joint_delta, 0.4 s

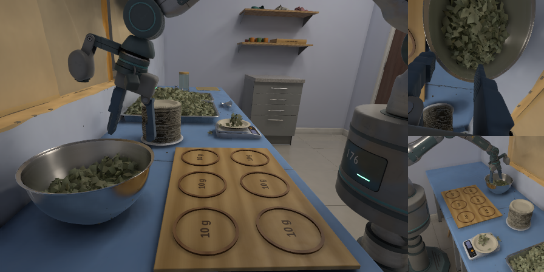R joints -1 54 72 -1 35 91, 794 8 173, 33 0 -94, 94 1 33, 75. Torso joints 221. Base. Camera 617 531 342, -6 -94 -33, -100 5 3

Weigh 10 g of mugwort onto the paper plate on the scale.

R452526439508535495500 B500500500
